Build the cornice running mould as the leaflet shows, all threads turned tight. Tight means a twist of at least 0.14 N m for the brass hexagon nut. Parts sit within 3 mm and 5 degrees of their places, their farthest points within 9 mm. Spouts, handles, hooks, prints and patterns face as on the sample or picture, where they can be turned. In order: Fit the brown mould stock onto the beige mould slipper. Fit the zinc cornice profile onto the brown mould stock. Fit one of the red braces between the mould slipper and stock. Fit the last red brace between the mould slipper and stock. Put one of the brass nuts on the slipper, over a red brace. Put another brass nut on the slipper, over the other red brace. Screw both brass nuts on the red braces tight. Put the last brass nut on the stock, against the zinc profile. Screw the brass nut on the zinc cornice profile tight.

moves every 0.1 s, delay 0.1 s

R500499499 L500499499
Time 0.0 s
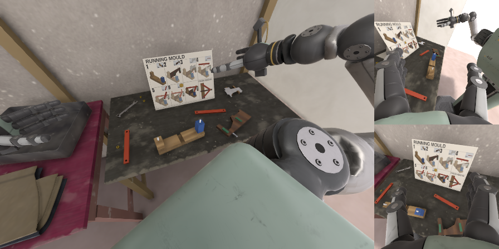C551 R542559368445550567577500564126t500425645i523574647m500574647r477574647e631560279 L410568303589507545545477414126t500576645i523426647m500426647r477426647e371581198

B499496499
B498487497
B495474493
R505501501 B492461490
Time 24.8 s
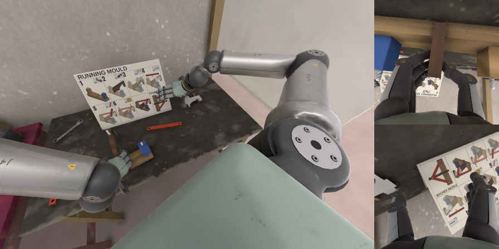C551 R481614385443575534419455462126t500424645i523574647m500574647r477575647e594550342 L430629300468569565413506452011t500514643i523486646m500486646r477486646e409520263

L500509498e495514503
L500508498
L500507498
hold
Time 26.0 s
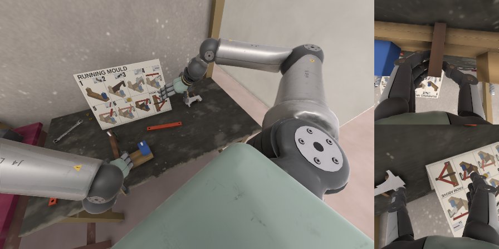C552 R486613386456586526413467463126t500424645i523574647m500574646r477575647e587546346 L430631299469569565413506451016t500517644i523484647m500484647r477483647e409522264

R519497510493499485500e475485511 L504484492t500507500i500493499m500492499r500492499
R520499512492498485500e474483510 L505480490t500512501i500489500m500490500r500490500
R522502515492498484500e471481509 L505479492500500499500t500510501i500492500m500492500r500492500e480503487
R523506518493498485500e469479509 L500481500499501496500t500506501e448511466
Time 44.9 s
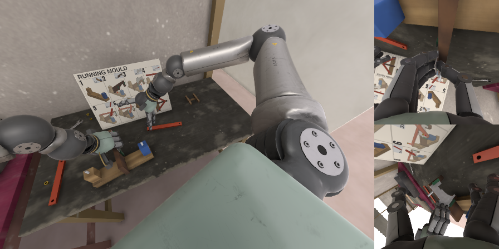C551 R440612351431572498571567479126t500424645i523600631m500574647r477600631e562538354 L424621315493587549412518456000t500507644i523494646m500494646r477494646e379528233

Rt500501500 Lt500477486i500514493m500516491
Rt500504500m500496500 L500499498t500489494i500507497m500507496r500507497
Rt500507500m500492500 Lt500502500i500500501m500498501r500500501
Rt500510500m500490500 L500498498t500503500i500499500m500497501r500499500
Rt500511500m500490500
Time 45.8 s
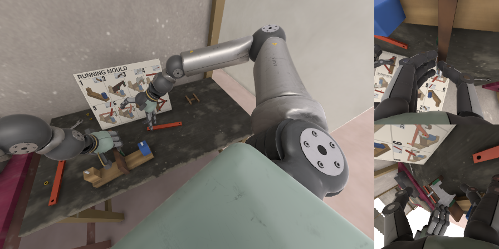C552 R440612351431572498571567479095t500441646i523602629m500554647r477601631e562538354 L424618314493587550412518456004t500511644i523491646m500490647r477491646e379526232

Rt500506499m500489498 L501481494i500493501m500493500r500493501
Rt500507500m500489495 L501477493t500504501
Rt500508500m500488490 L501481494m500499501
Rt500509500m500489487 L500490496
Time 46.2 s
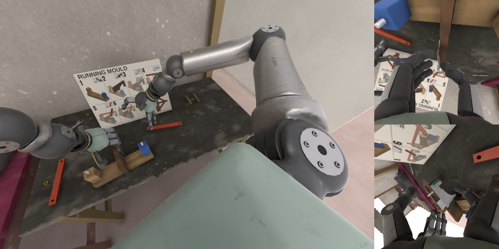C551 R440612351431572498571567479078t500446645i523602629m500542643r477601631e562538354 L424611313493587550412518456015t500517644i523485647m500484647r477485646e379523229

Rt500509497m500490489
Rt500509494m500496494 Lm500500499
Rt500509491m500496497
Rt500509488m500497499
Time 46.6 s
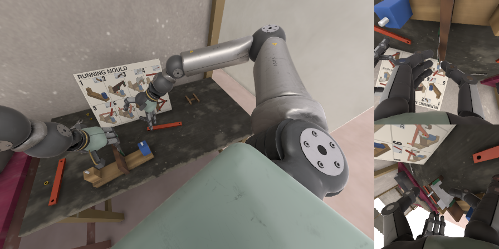C551 R440612351431572498571567479057t500457642i523602629m500531631r477601631e562538354 L424610312493587549412518456016t500518645i523484647m500484647r477484646e379522228

Rt500510488
Rt500509493m500499500 Li500499500r500499500
Rt500500503i500497502m500496499r500499500 Lt500508503i500487503m500492503r500488503
Rt500497505i500495505r500498502 Lt500527506i500461504m500473506r500460505
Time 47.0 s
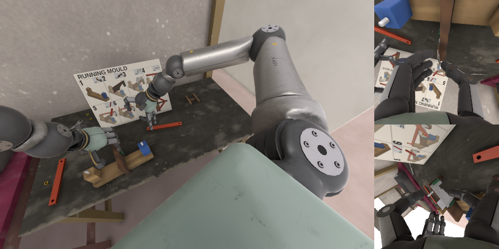C551 R440612351431572498571567479042t500468630i523602629m500528631r477601631e562538354 L424610312493587549412518456016t500518645i523484647m500484646r477484646e379522228

Rt500496504i500494505r500497502 Lt500542504i500434495m500454503r500434495
Rt500499500i500494505r500498501 Lt500548499i500428482m500451498r500428482
Rt500501498i500495504r500499501 Lt500536496i500448479m500464495r500449479
Rt500502498i500496503 Lt500525494m500481495
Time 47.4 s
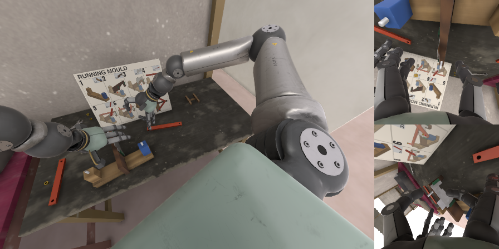C551 R440612351431572498571567479042t500465633i523595635m500525630r477594637e562538354 L424610312493587549412518456112t500563649i523409638m500433649r477409638e379522228

Ri500497502r500502498 Li500490492r500489491
Rt500501499 Li500495495r500494495
Rt500501499m500498499r500501499 Lt500502498m500501499
R501499499498502498500t500504498i500497502m500494498r500497502 L494500498499500499500t500497499m500505500e498500495
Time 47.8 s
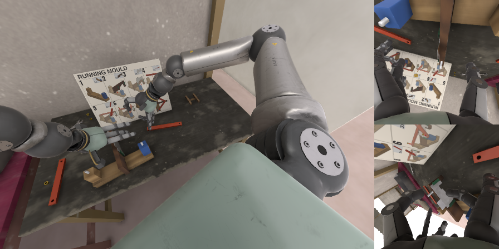C551 R440612351431572498571567479041t500467632i523592637m500525630r477595635e562538354 L424610312493587549412518456126t500574646i523399630m500426647r477398630e379522228

R502500499496504496500t500502497i500510492m500503501r500507494 L487500497498501499500t500493500m500508500e495501489
R503501500496506495500t500500498m500503501 L481500496498501499500t500491500i500499500m500510500e493504486
R505502500495507494500t500502498i500510492m500506502 L479501495498501499500t500489500m500511500e492505485
R507502500494508493500 L477502494497501499500t500491500m500511500
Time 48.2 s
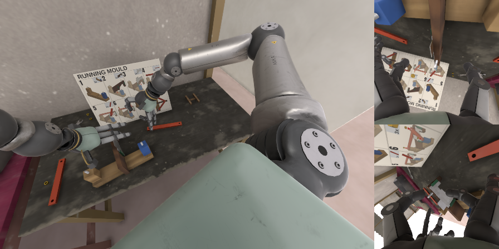C551 R441612351435576498573562470039t500469630i523600632m500525630r477600631e561537354 L418610311495588547412518456113t500566645i523397628m500436647r477397629e377522224

R509503501494508492500 L475501493497501499500t500493500m500511500
R512505502494509492500t500501500 L472502491496502499500t500494500m500511500
R513506502493511491500 L469503489495502499500t500494500m500511500
R514506503493512490500 L468504488495502499500t500493499m500511496
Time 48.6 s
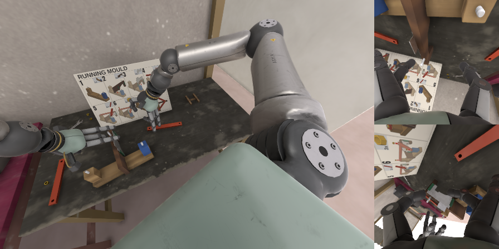C551 R445615352444583498574549455040t500470629i523602629m500528631r477602629e559535354 L406612308497591542411517457092t500558646i523397629m500449647r477397629e374524217

R514507503493513490500 L467504487495501500500t500493499m500511492e496502486
R515508503493514490500 L467505485494501500500t500492499m500511488e498500489
R516508503494514489500 L467505484493502500500t500492498m500510487
R517509503495514489500 L468507483493502500500t500491496m500510491
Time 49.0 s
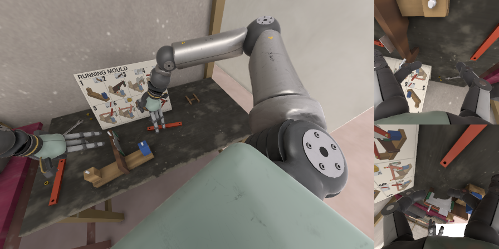C551 R452618354456590499570533436040t500470629i523602629m500528631r477602629e556534354 L392614303499594534410514458069t500550645i523397629m500464638r477397629e372526210

R516509503495514489500 L469508482493502500500t500490492m500504495
R516510503495514490500 L471509482492502500500t500490489m500503498
R516511503496514490500 L471511481492501500500t500490487m500502499
R516512503497514490500 L473513482492501500500t500490490m500502500e501500505
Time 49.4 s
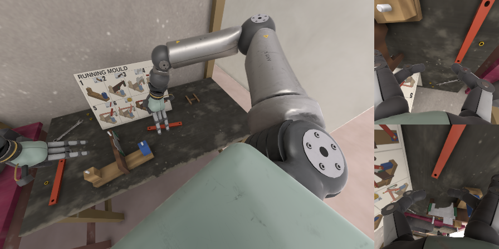C551 R459623356471596499558517420040t500470629i523602629m500528631r477602629e552533355 L379618295500597524409510460050t500538637i523397629m500470631r477397629e371527206

R514512503497514490500e483497500 L475515482492501500500t500495499m500505499r500501501
R514513503497514490500e482498500 L478516483491502501500t500495503i500503502m500514495r500505504
R513513503498513491500e484503501 L482519483492502501500t500504502i500501500m500499500r500501500
R511514502499513492500e485505501 L485520486493501501500t500500498i500499499m500496501r500499499
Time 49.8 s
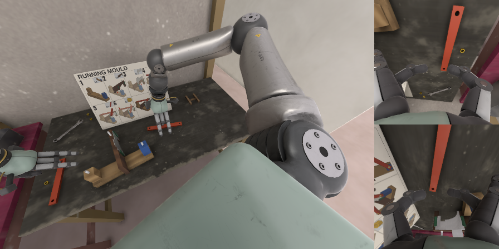C551 R466630357487599499540505408040t500470629i523602629m500528631r477602629e546533355 L367626287501599510408505461034t500531632i523400631m500479628r477400631e371528209

R509513501500511493500 L489520489494501501500t500499497
R508513501500509494500 L493520492495501500500t500499498i500499500m500502499r500499499
R506513501500508494500 L496519494496500500500t500493497i500505505m500515494r500504504e499514512
R504513501500507495500 L498517497497500501500t500499499i500501500m500499500r500500501e498517510
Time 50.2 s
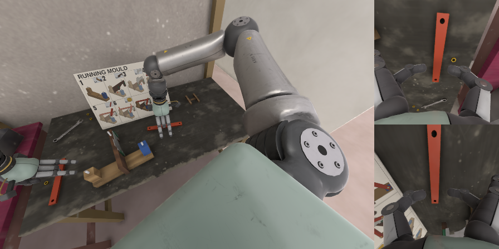C551 R469636358496600500526501403040t500470629i523602629m500528631r477602629e540535355 L363635283501600502408502462036t500530629i523398630m500477629r477398630e371532213

R502512500500505497500 L499515498498500501500m500495502e499515510
R501508499500503498500 L500509499499500500500
Lr500499499
Li500499500
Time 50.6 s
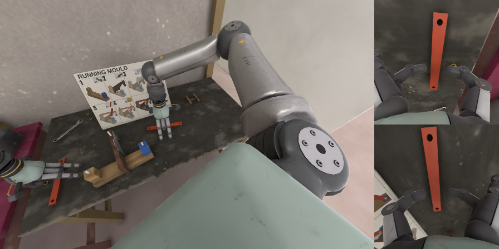C552 R470640358500600500521500402040t500470629i523602629m500528631r477602629e537536355 L363640282500600500408500462039t500529629i523398629m500473630r477399631e371536215

Li500500501r500498498
Li500500501
hold
R501499500 L501499500
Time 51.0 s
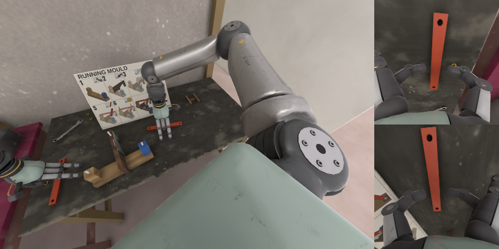C551 R470639358500600500521500402040t500470629i523602629m500528631r477602629e537536355 L363640282500600500408500462040t500530628i523398630m500472630r477399631e371536215

L502499500
Li500499499
hold
hold
R500505501t500501500 L501507500499501500500t500499500r500498498
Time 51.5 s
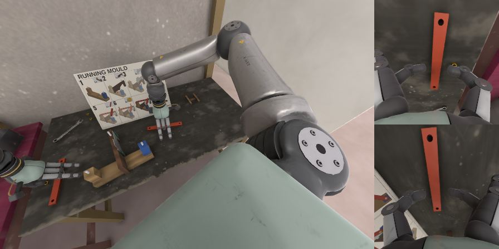C551 R470639358500600500521500402040t500470629i523602629m500528631r477602629e537536355 L363640283500600500408500462040t500530629i523399630m500472630r477399631e371536215

R500511502t500503499i500499501m500496499r500499501 L501514501t500495499i500500499m500508498r500500499
R500514502t500502500i500501500m500499500r500501500 L501517500t500498500i500499499m500501500r500498498
R500514501500501500500m500498499 L500514500t500496499m500505498r500498498
R501511499t500504499i500497503m500494498r500496503 L501511499t500490497i500500499m500514494r500499499
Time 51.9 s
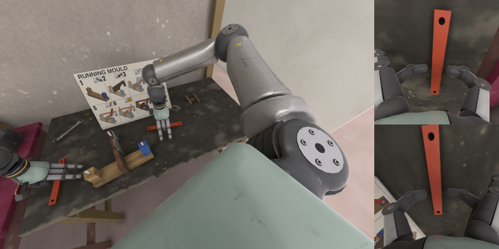C552 R470643359500600500521500402036t500472629i523602630m500526630r477602629e536539355 L363644283501600499407500463034t500527628i523401632m500476630r477401632e371539217

R501510499t500499500i500499500m500499500r500499500 L501508499t500501500i500497497m500501500r500497497
R501507500t500503499i500499500m500495499r500500499 Lt500501501i500496496m500496502
R501506500t500500501i500503497m500502501r500502498 Lt500504502i500496496m500491504r500499499
Rm500502501r500505495 Li500496496r500497497
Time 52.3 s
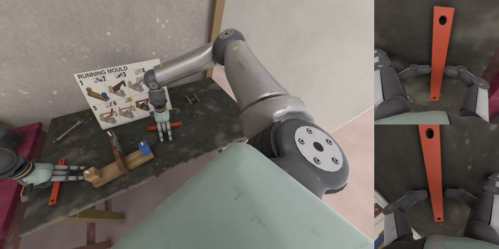C551 R470648359500600500520500402032t500473628i523599632m500523630r477598633e535541356 L363648283501600500407501463027t500525628i523401632m500480629r477401632e370541218

R501502499i500504497r500505495 L501501499i500496496m500498501
Ri500503497 Lr500496496
Rt500499500i500503497r500505495 Lt500502501i500495495
Rt500501500m500499500r500504496 Lt500498501i500496496m500501501r500495495
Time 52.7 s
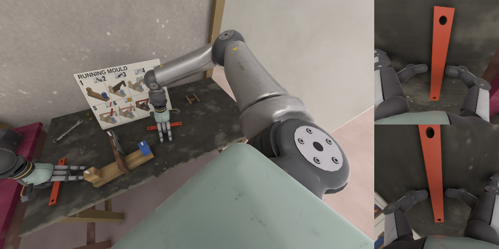C551 R469648359500600500520500402033t500474629i523602630m500524630r477600632e535542356 L363648283501600500407501463033t500526628i523400632m500475630r477401632e370541218

Rt500505500i500501499m500495500r500503497 Lt500494500i500497497m500505500r500496496
Rt500509500m500492500 Lt500490500m500508500r500496497
Rt500502500m500498500 Lt500496500m500505500
Rt500502499i500497502m500496498r500501499 Lt500499499i500498498m500504498r500498498
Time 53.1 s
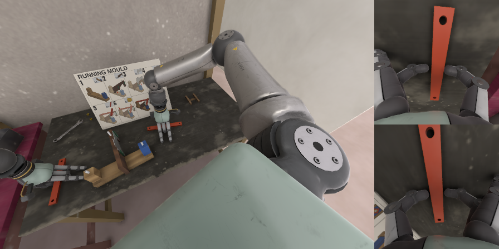C551 R469649359500600500520500402026t500477629i523603629m500521630r477600632e535542356 L363648283501600500407501463026t500522629i523400632m500479630r477400632e370541218

Rt500504498i500494505m500492496r500498502 Lt500497498i500502501m500508496r500503503
Rt500506497i500494505m500489495r500495504 Lt500495497i500505504m500510495r500506505
Ri500494505m500491496r500493506 Li500507506r500506505
Rt500507498i500494505m500491497r500492506 Lt500493497i500508506m500510496r500506505
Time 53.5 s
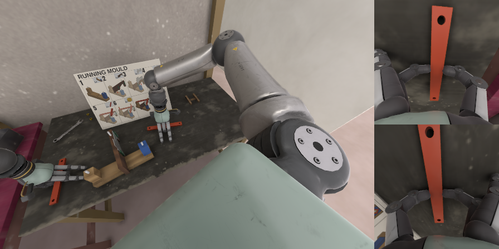C551 R470649359500600499520499402020t500480628i523600631m500517628r477600632e535542356 L363648283501600500407501463020t500520628i523401632m500483629r477400631e370541218

Rt500507498i500494505r500494505 Lt500493498i500508506r500506505
Ri500494505r500493505 Lr500506505
Rt500507497i500494505m500489495 L499501498499500502500i500506505m500511496r500507505
R501499500t500507497r500493505 L499500498r500508506
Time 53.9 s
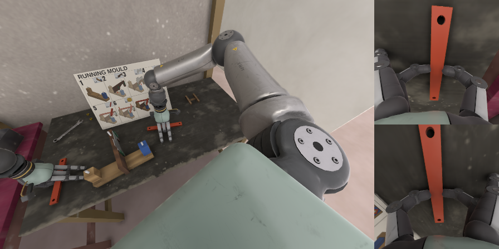C551 R469649359500600499520499402019t500481628i523598633m500517629r477598633e535542356 L363648284502600500407502463019t500519628i523403634m500482629r477403634e370541218

R501497500 L499498498i500507505m500511495r500508506
R501494500i500493505r500493505 L500494498i500507505r500507505
R501491500i500493505r500493505 L500491498
R500486499r500493504 L500487499
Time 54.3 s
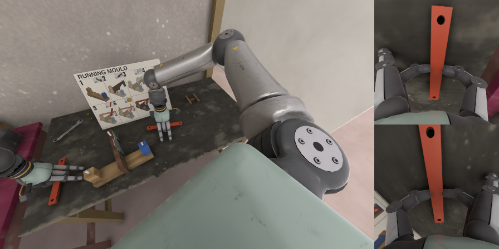C551 R470647359500600499520499402019t500481628i523594636m500517629r477594636e535541356 L363646283502600500407501463019t500519628i523409638m500483630r477408638e370540217

R500483499501499500500i500495503r500493504 L501483499500501501500
R501483499502497501500r500494504 L502482497501507501500
R501486499503494502500i500497502r500493504 L502484496502515501500
R499487500504492502500i500496502 L504482494503522501500
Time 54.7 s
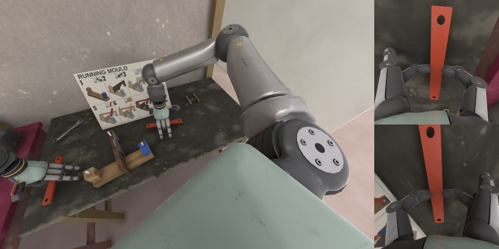C551 R470640359499600501523502403019t500481628i523587641m500517629r477585642e538537355 L364640282500600500405500470019t500519628i523413642m500483630r477414642e370536214

R498488500504491503500r500498501 L506480491504527502500e500484483
R497487500505490503500i500498501r500499500 L508476489504532503500
R497486500505488503500i500498501r500499500 L511474488504536503500
R496486500506486504500e505490498 L513474489504538503500e500492476
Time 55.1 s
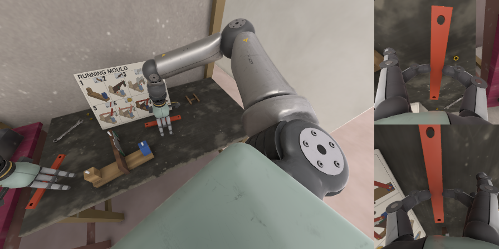C551 R469636360495600507535508407019t500481628i523583643m500517629r477581644e540535355 L366632280498600506400498506019t500519628i523413642m500483630r477414642e370531207

R495485501508485504500i500498501r500498501 L515475491503539504500e500495479
R494486501509485504500 L516477494502540505500
R494486501509484504500 L517479498502540506500
R494487502510483503500i500498501r500498500 L518481500501540506500
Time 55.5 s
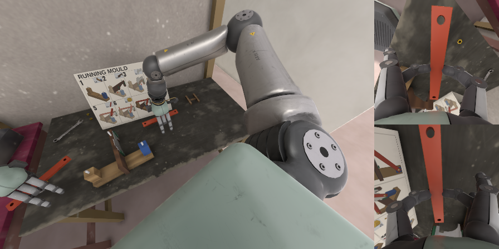C551 R465629361486598517556522420019t500481628i523582644m500517629r477579645e544530354 L372621276498599512425490565019t500519628i523413642m500483630r477414642e371526196

R493487502510483502500 L519482502500540506500
R493487501510484502500 L520484505500540506500
R493487501511484502500 L521486508500539506500e505486509
R493488501512484502500 L522488511499540506500e507484516
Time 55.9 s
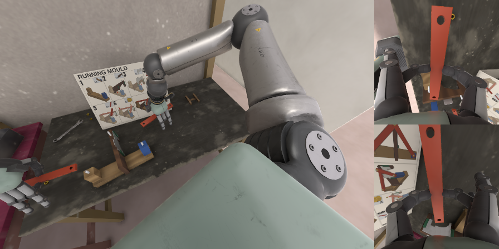C551 R462624362479594526571533437019t500481628i523581644m500517629r477577645e545528354 L379614277497599515468485594019t500519628i523414642m500483630r477414642e372523196

R493488501512484501500 L523489514498540506500e507484521
R494489502512485500500 L523491516498540506500e509486527
R493489502512485500500 L524493519497540506500
R494490501512486500500 L523496521497539505500
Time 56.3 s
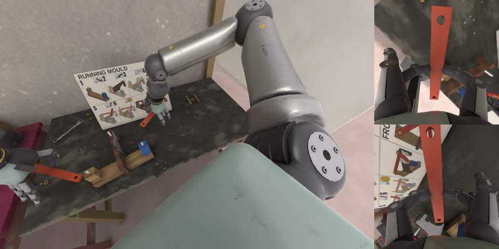C551 R459620363470588536582543463019t500481628i523581644m500517629r477577645e546525353 L388610283497599514528487595019t500519628i523414642m500483630r477414642e375516204

R494491501512487500500 L524497523496539504500
R495492500511488499500e498494498 L524499525496539504500
R496493500510489499500 L524502527496539504500
R497494500509491499500 L522504527495538503500
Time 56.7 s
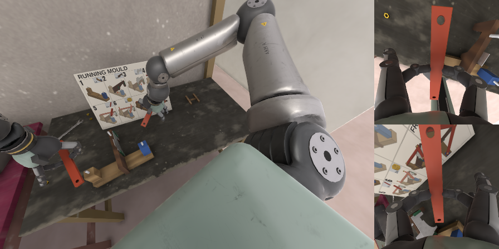C551 R456616364463582544588546488019t500481628i523581644m500517629r477577645e546523352 L398609293497599510577496563019t500519628i523414642m500483630r477414642e380511218

R498496500508492499500 L522506527495537502500e524494543
R498496500507493500500 L519508525495533501500
R499497499506495500500 L515508520496528501500
R500499498504497499500 L510509514497523500500
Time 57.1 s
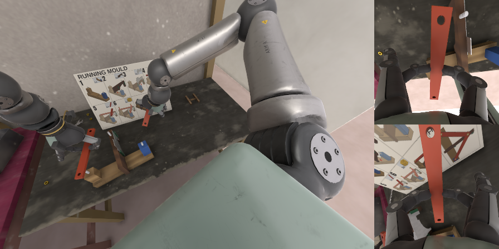C552 R454614364457576549589546506019t500481628i523581644m500517629r477577645e546523352 L408613306498600502600502509019t500519628i523413642m500483630r477413642e392509239

L505508508497518500500
L502505503498510500500
L501502500500503500500
hold
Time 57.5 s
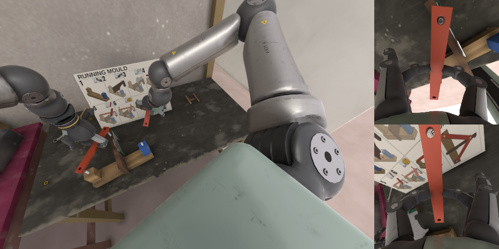C552 R454614364457575550589545509019t500481628i523581644m500517629r477577645e546523352 L410616310498600499599502487019t500519628i523413642m500483630r477413642e395509243

L500499498
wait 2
L500499498
L499499498
hold
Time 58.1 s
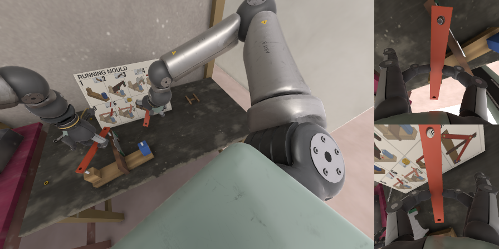C552 R454614364457575550589545509019t500481628i523581644m500517629r477577645e546523352 L410616309498600499599501487019t500519628i523413642m500483630r477413642e395509243

hold
hold
L501500499
L501502498499500500500
L501503498498500500500
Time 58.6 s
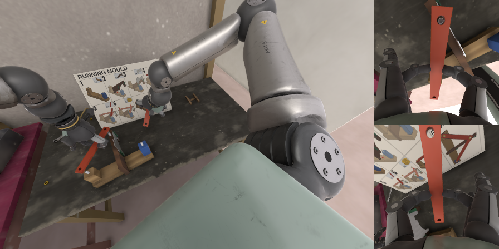C552 R454614364457575550589545509019t500481628i523581644m500517629r477577645e546523352 L410616309498600500599501487019t500519628i523413642m500483630r477413641e395510243

L500504499
L500504499499500500500
L500504499
L500504499
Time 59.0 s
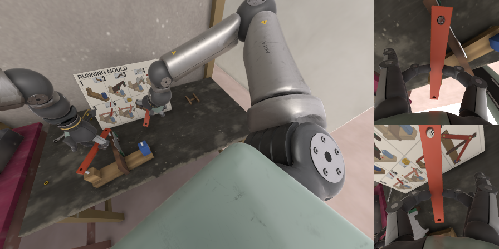C552 R454614364457575550589545508019t500481628i523581644m500517629r477577645e546523352 L410618309498600497599501487019t500519628i523413642m500483630r477413641e395511245

L500504499
L501503499
L501503499
L500503498
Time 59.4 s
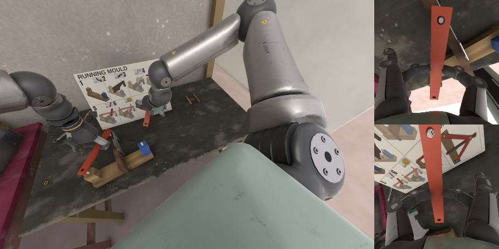C552 R454614364457575550589545509019t500481628i523581644m500517629r477577645e546523352 L410620309498600497599501487019t500519628i523413641m500483630r477413641e395512246

L500503498
L500504498
L500504499
L500504499
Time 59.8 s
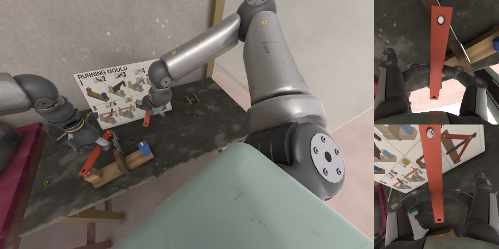C552 R454614364457575550589545509019t500481628i523581644m500517629r477577645e546523352 L410622309498600497599501487019t500519628i523413641m500483630r477413641e395513246

L500504499
L500505498
L500505498
L500505499
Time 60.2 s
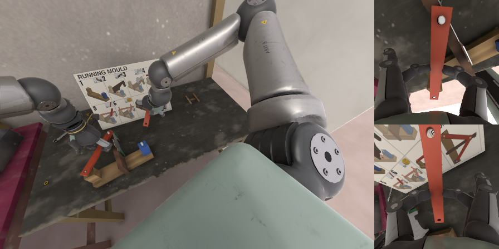C552 R454614364457575550589545509019t500481628i523581644m500517629r477577645e546523352 L410624309498600497599501487019t500519628i523413641m500483630r477413641e394515247

L501505499
L501503499
hold
hold
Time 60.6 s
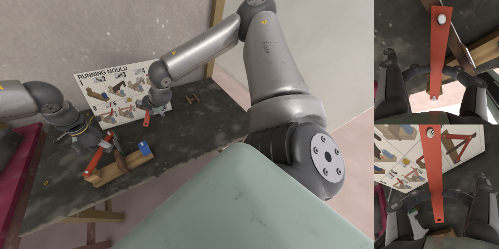C552 R454614364457575550589545509019t500481628i523581644m500517629r477577645e546523352 L410626309498600497599501487019t500519628i523413641m500483630r477413641e394515247

hold
R500498497500498497500 Lt500497499i500499499m500506498r500499499
R501498495500495494500 L500499499t500500501i500499500m500501500r500499500
R501498493500494493500 Lt500501500m500499500
